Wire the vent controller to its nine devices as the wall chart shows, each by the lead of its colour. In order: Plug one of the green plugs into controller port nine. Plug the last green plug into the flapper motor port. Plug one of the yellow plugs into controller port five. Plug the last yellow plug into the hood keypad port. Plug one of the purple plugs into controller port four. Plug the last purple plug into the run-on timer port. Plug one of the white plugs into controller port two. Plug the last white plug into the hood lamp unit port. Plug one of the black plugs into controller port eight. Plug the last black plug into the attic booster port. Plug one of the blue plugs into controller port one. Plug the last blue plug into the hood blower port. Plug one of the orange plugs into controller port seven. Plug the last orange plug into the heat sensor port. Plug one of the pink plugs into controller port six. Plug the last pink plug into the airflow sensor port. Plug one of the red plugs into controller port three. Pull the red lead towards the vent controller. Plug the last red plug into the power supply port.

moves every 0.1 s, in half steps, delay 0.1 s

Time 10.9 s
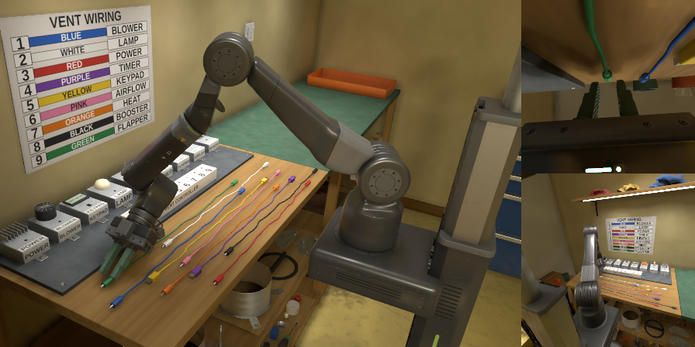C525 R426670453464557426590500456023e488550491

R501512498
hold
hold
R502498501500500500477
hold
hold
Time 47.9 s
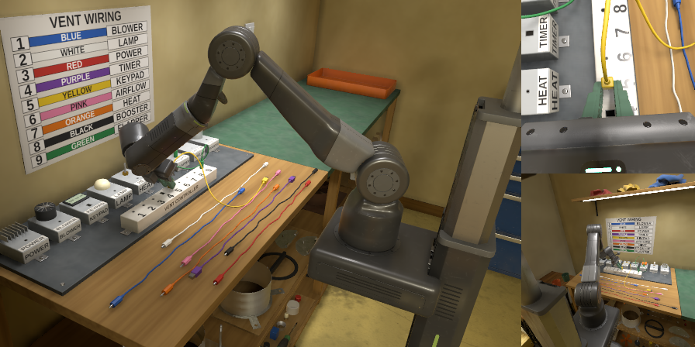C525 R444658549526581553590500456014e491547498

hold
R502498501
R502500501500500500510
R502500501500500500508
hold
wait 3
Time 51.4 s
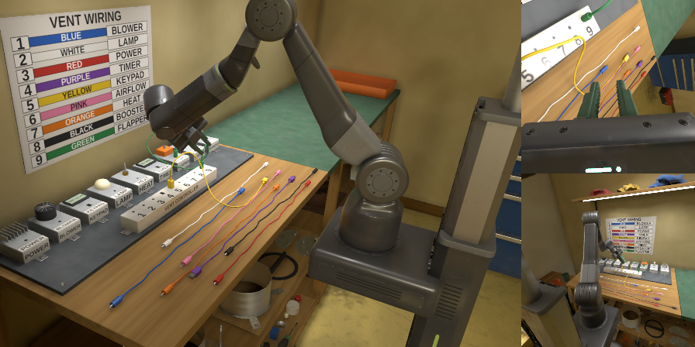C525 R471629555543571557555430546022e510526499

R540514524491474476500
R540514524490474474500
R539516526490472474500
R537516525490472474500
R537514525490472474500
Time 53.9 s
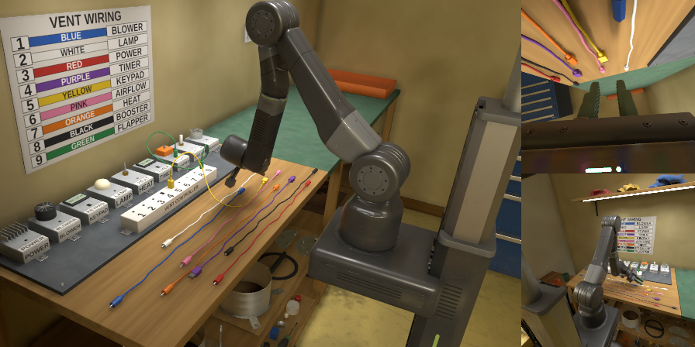C525 R512657583530557576410490543022e511535529

R510522507494482484500
R507514505496488489500
R504506502498494495500
R503500499
hold
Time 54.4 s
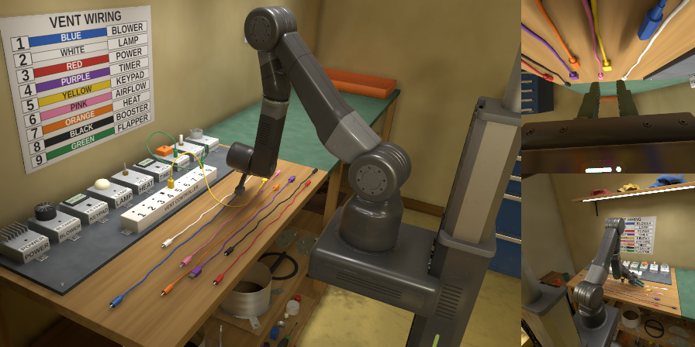C525 R513661584528558577406500534022e510538533

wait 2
R505504509500498500500
R510512522
R514522537500498500500
R517528542500496500500
R513530534
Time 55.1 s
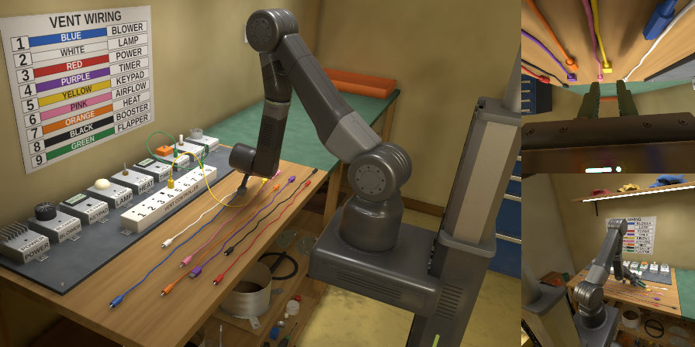C525 R515664590527558577405500533022e513542541

R509530524
R505522513
R504516506
hold
hold
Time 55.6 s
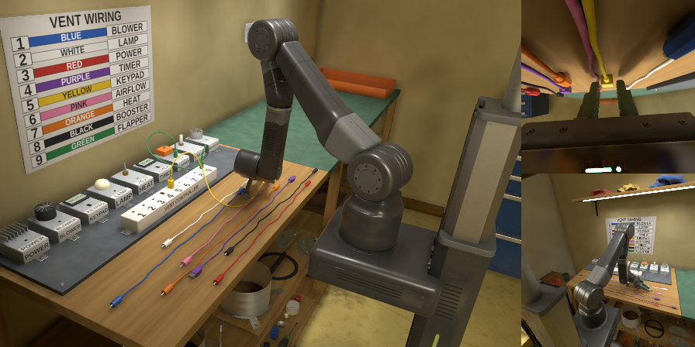C525 R517671595526558578405500532022e513547547

hold
R501500498502498501477
hold
R501498498500500500500
R501498498
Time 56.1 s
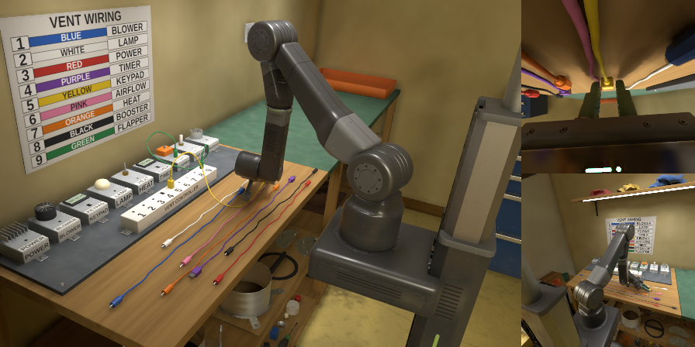C525 R517671595525557578405500531015e513547547

hold
hold
hold
hold
hold
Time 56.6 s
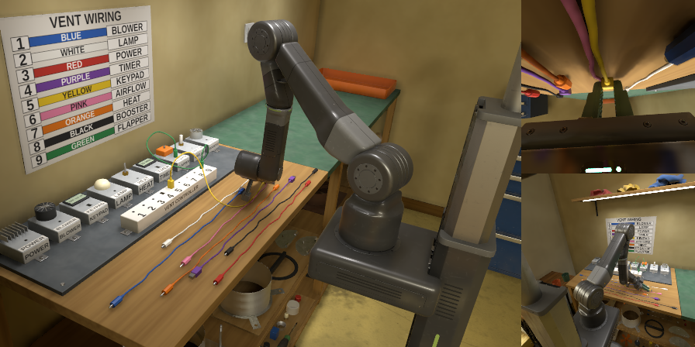C525 R517671595525557578405500531015e513547547

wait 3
R499490497
R500478496
R492460492497500501500
R481444488492500503500
R467432477487502505500
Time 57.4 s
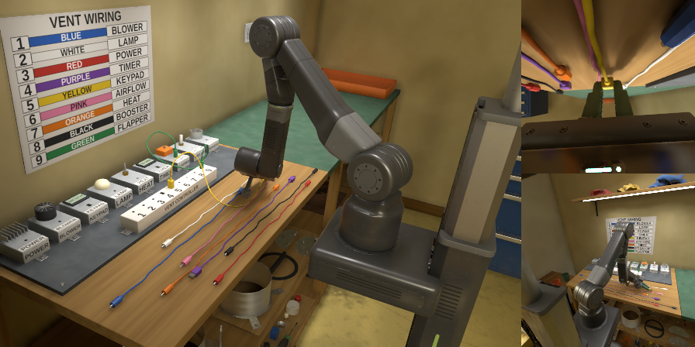C525 R516665594525559577405500531015e515539541

R456426470482502507500
R447424466476502509500
R444422464476502509500
R441422461475502511500
R440424458474504510500
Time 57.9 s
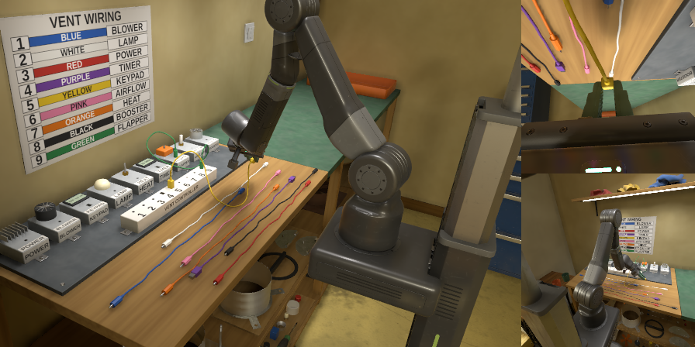C525 R502645586521574564405498532015e525521520

R438426458472504510500
R436430457472502510500
R433438453471502511500
R428446451471502511500
R422456449471502511500
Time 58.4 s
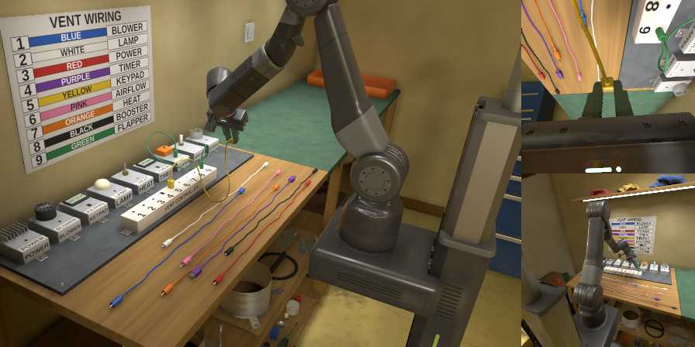C525 R482626573512590541406497535015e532513509

R420466448471502511500
R415476445471502511500
R411484444472502510500
R407488442472502510500
R407492442471502511500
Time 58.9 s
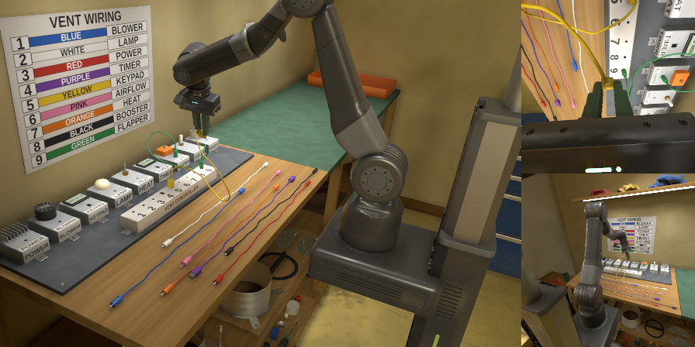C525 R461620560505598519407497537014e525517507

R407492442471504511500
R406492441471504511500
R406492441473502512500
R407492442473502512500
R411496444473504512500
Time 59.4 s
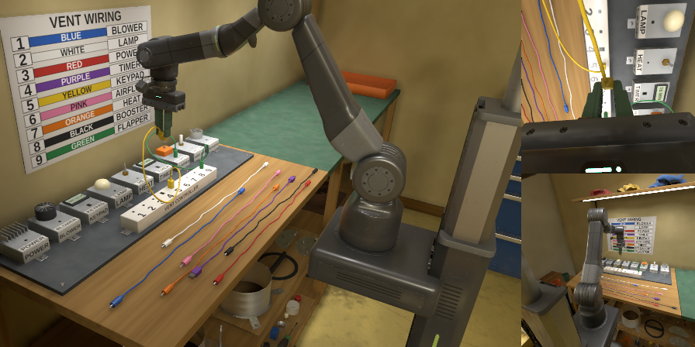C525 R435618545494600493408497539014e513525508

R414504447473504512500
R421514452474502510500
R426522455474502510500
R433534458476504509500
R440546463478504510500
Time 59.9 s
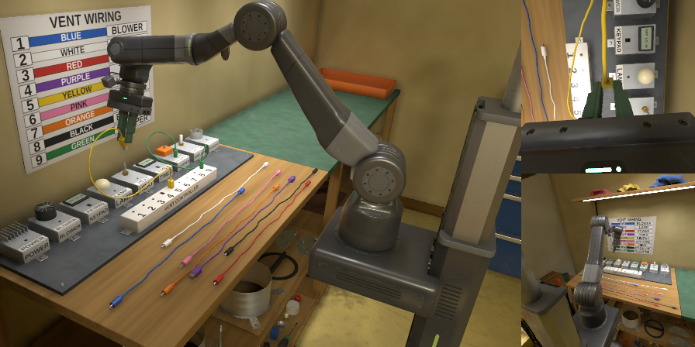C525 R411622530484593468409499542014e501537510

R446558468478502510500
R453566473479502508500
R458570475482504507500
R462570477482504507500
R469566480486502507500
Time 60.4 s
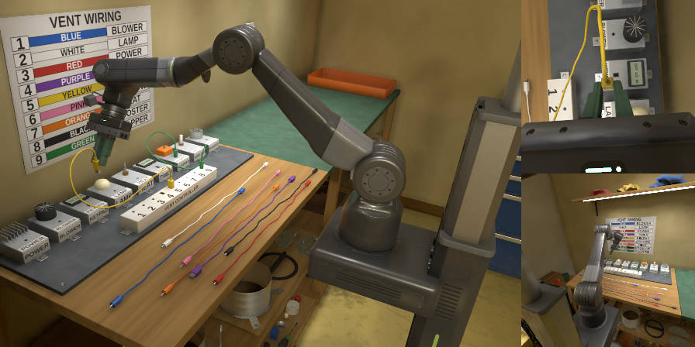C525 R399636523477586454410499543014e490552513

R478562486489502504500
R488554493
R498548499497500501500
R502534501
R502522501
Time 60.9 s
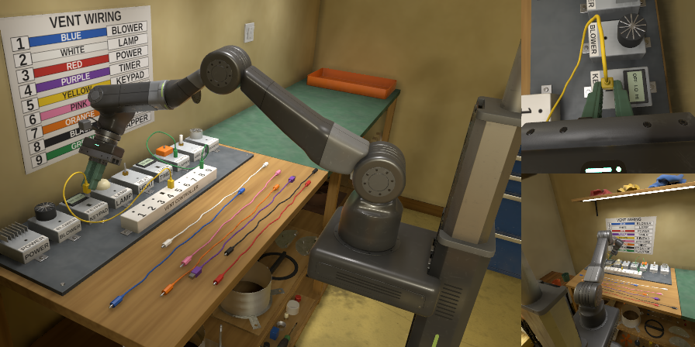C525 R394651520475582448410500544014e485562515

R503510499
hold
hold
R502498501
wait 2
R504498502
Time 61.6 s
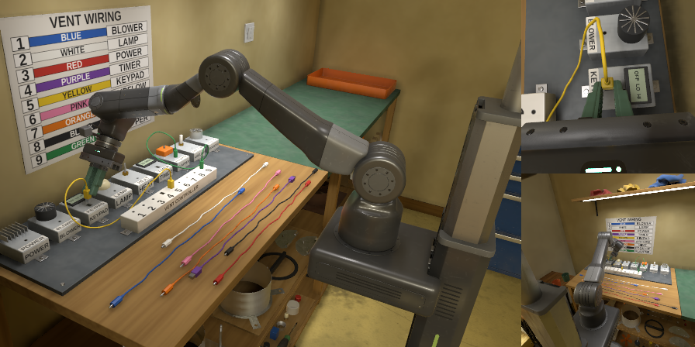C525 R394654520475582448410500544014e485563515

hold
hold
hold
R502504501
R504510502502502501500
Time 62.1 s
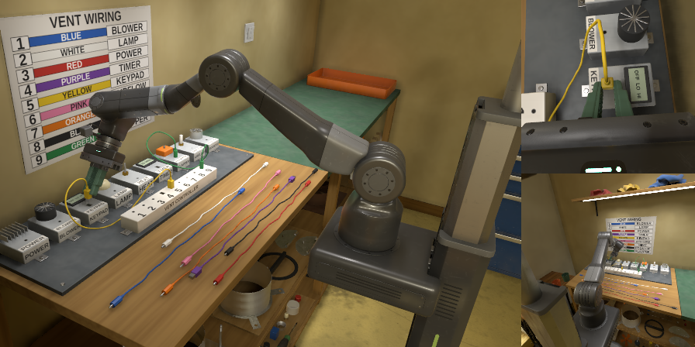C525 R394654520475582448410500544014e485563515

R504512500
R503508499
R503512499
R502514501
R502516501
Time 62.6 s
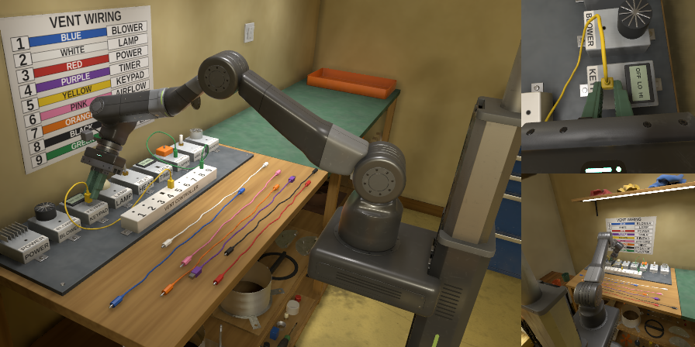C525 R394657520474582449410499545014e485564515

R502520501
R502522501
R502526501
R502526501
R502516501
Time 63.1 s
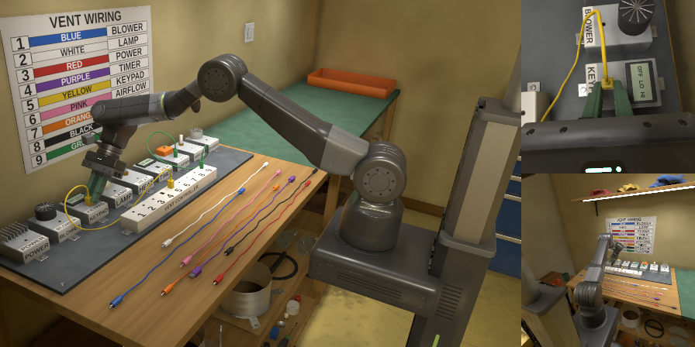C525 R394659520474581448410499544014e484566516

R502510501
R502504501
R502498501
R502496501503500499500
R502494501
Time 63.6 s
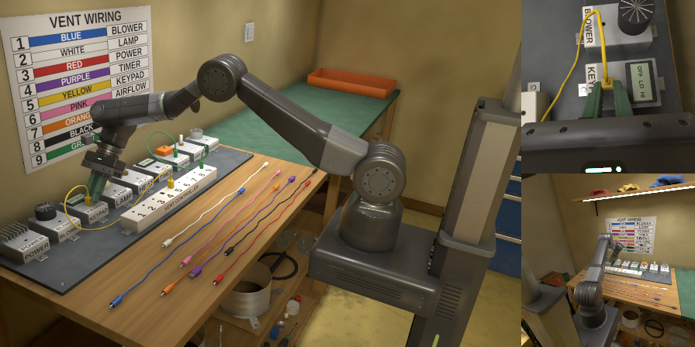C525 R394659520474582449410500544014e484565515

hold
hold
R504498502
R504500502500500500510
R504502502500500500508
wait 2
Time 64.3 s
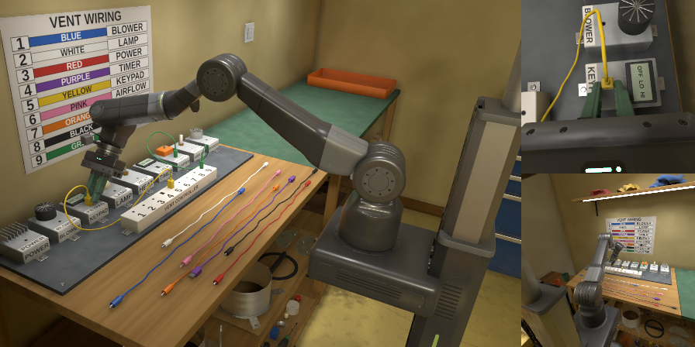C525 R394660520474582449410500544024e484565515

hold
hold
hold
hold
R504486506
R509474515
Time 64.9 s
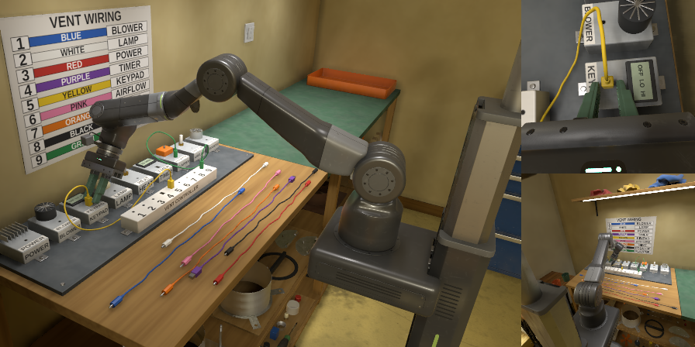C525 R394659521475582449410500544022e484565515

R516452529
R523436538
R523420543499504497500
R525416537496506494500
R526414526494512489500
